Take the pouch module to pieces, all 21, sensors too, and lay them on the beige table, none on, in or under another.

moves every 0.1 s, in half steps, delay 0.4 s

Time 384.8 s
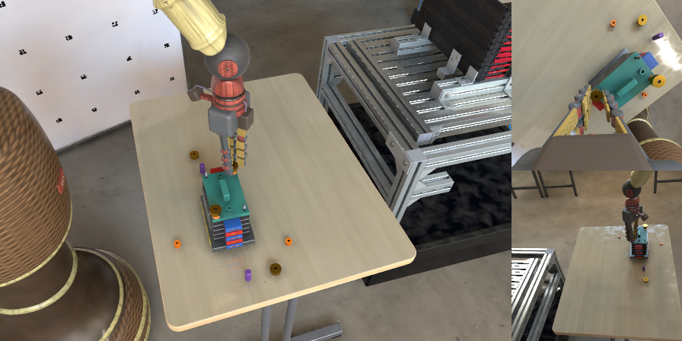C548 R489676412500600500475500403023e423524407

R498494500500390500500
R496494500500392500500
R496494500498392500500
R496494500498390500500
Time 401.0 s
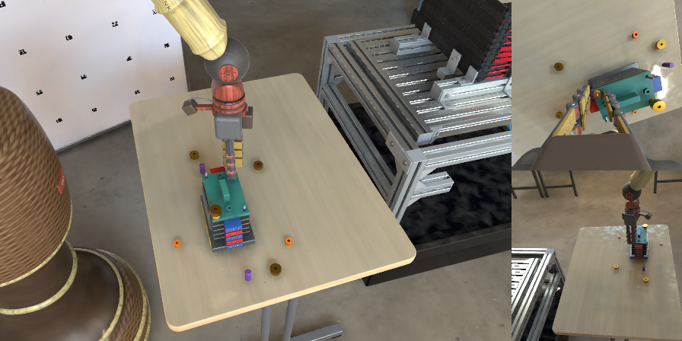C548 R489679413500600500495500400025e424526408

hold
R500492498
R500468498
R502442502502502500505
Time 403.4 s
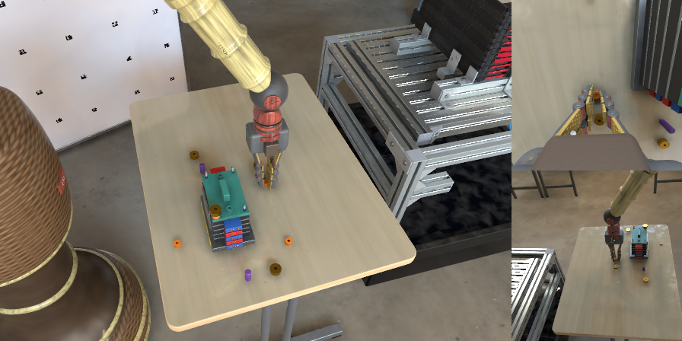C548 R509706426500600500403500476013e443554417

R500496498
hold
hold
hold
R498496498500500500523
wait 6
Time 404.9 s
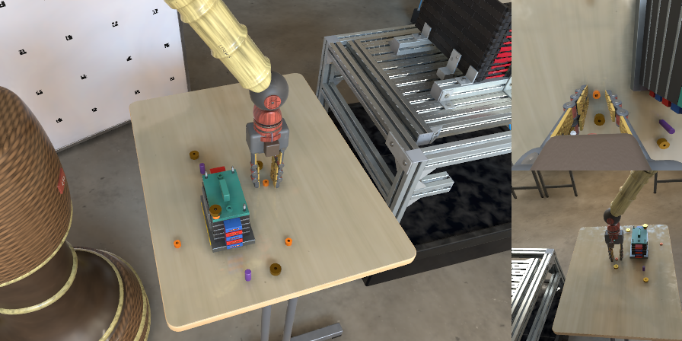C548 R509706426500600500403500476036e443554416

R498412498500518500500
R498398498500528500500
R498392498500534500500
R493400491500540502500
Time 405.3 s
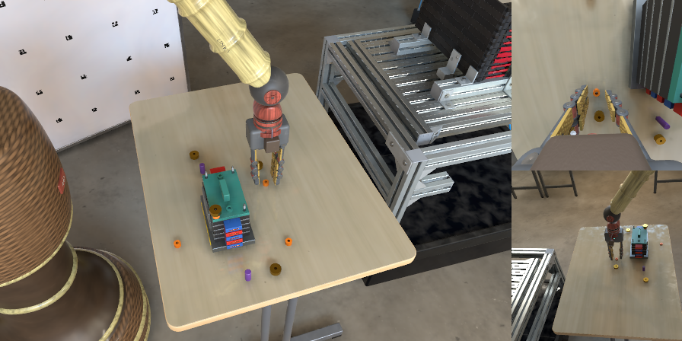C548 R509699426500600500403500477036e440549416

R483412474500546502500
R469438451500548502500
R456464426502550502500
R446488411502552502500
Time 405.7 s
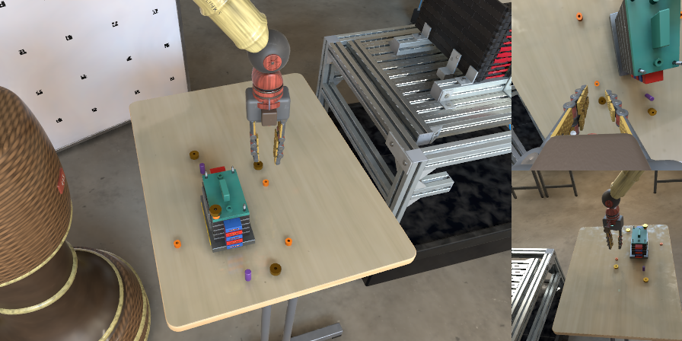C548 R508677425501600500400501502036e432534415

R444498408500552502500
R444502410498550500500
R442502410498550500500
R447500415498546500500
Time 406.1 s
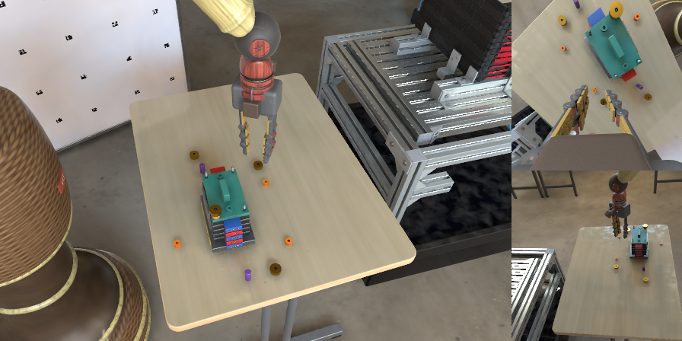C548 R500669411500600501408500539036e425524406

R451500423500544502500
R459500436500540502500
R469500451498534500500
R481500470498524500500
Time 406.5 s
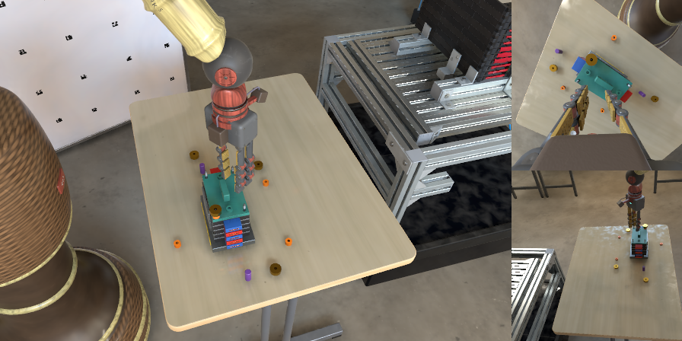C548 R488669392501600500428500569036e419520397

R491498489498512500500
R498496498
hold
hold
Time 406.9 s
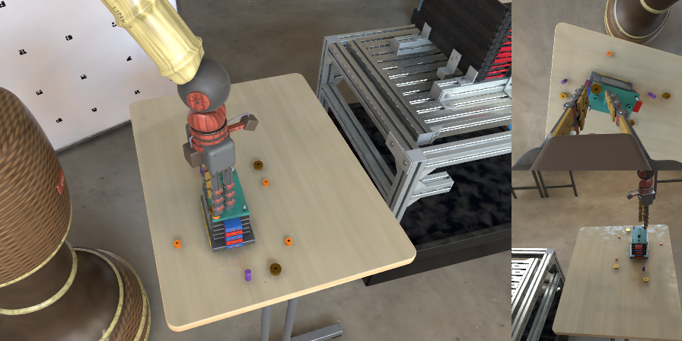C548 R481670381501600501448500585036e416518391

hold
hold
R496496502
hold
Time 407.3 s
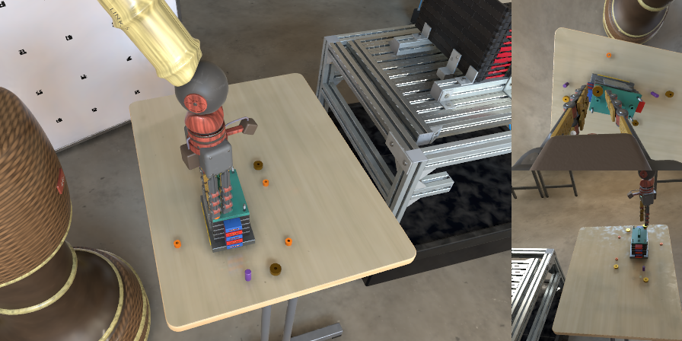C548 R481670381500600500449500586036e416518391

hold
R498498500
hold
R498500500
R498512500
R498524502
R498528502
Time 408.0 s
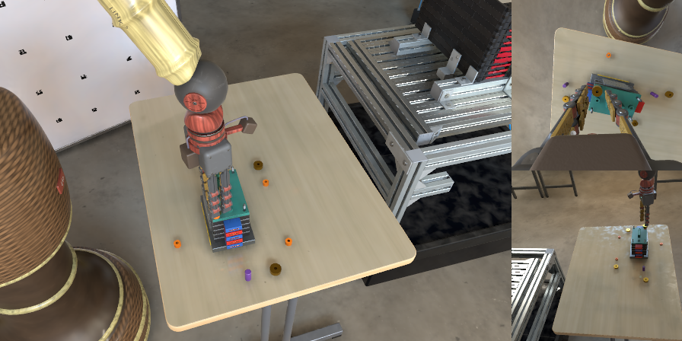C548 R481670381500600500449500586036e416518391

R498522502500498500500
R496510500
R498500500500500500500
hold
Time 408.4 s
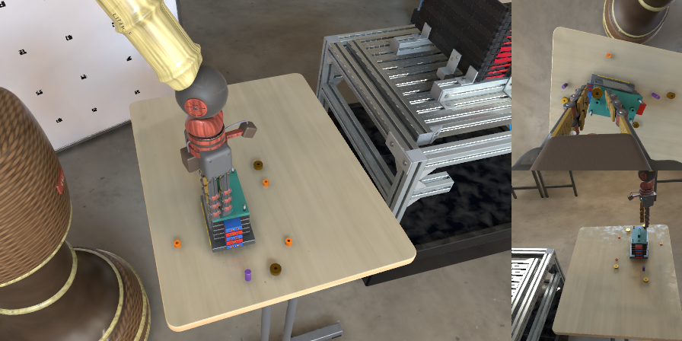C548 R481674381500600500449500586036e418521391

hold
R498496500500500500484
hold
hold
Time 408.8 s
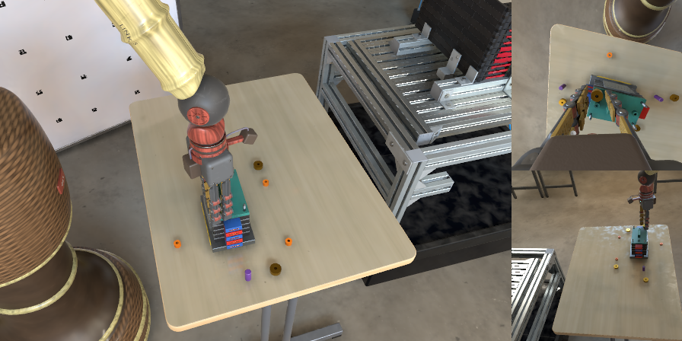C548 R481677381500600500449500586036e419522391

hold
hold
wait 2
R498496500500500498493
hold
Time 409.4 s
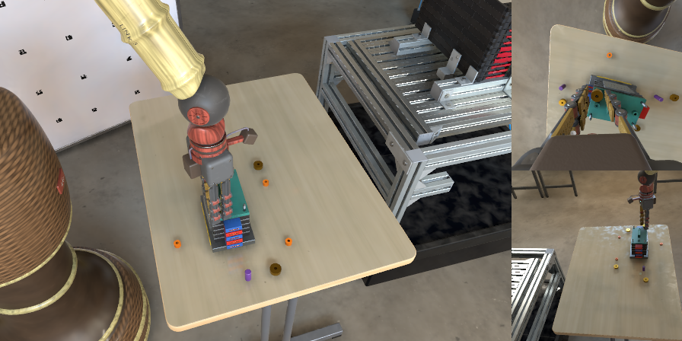C548 R481677381500600500449500586026e419522391

R500496500500500500500
R500496500500476500500
R500496500500432500500
R500496500500402500500
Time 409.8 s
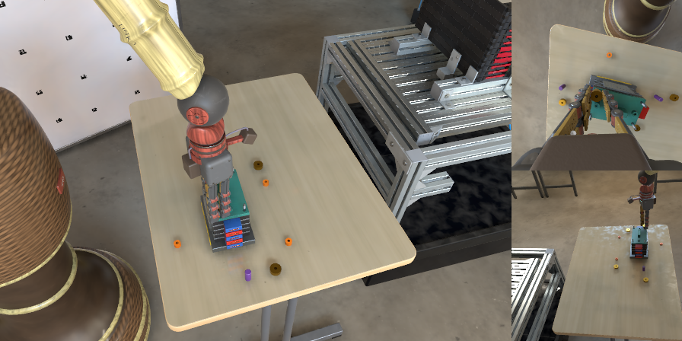C548 R481677382500600500449500586023e419522391

R500496500500392500500
R500496500500390498500
R498496500500390498500
R498496500498390500500
